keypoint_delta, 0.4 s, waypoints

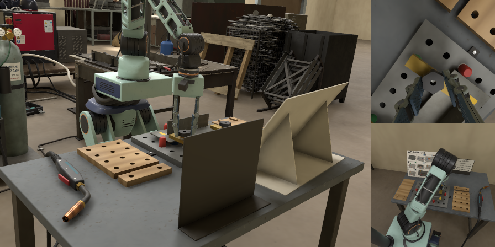R 24 404 1186, 0 100 0, -100 0 -8, 40. Base. Camera 488, 2 31 95, 100 -7 0

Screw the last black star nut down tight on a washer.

R500500500478500461522500538 B500500500
